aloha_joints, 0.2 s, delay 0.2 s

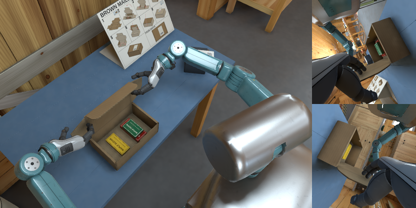R joints 67 39 -46 78 120 -65 -137, 614 -131 997, 68 60 -42, -67 75 0, 62, tips 15 8 125, 21 86 125, 4 86 125. L joints 56 24 -12 75 95 -89 -134, 615 158 998, 67 -61 -42, 68 74 0, 62, tips 15 -8 125, 21 -85 125, 4 -85 125. Torso joints 259. Base. Camera 119 324 1823, 36 -44 -82, -74 -67 3
[0.985, 0.415, -0.205, 1.302, 1.660, -1.550, -2.338, 0.64, 0.015, -0.008, 0.125, 0.021, -0.085, 0.125, 0.004, -0.085, 0.125, 1.165, 0.680, -0.797, 1.354, 2.093, -1.138, -2.398, 0.65, 0.015, 0.008, 0.125, 0.021, 0.086, 0.125, 0.004, 0.086, 0.125, 0.259, 0.000, 0.000, 0.000]

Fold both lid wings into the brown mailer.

[0.952, 0.423, -0.195, 1.361, 1.644, -1.516, -2.297, 0.52, 0.015, -0.016, 0.125, 0.021, -0.077, 0.125, 0.004, -0.077, 0.125, 1.148, 0.702, -0.795, 1.404, 2.079, -1.097, -2.364, 0.54, 0.015, 0.015, 0.125, 0.021, 0.078, 0.125, 0.004, 0.078, 0.125, 0.259, 0.000, 0.000, 0.000]
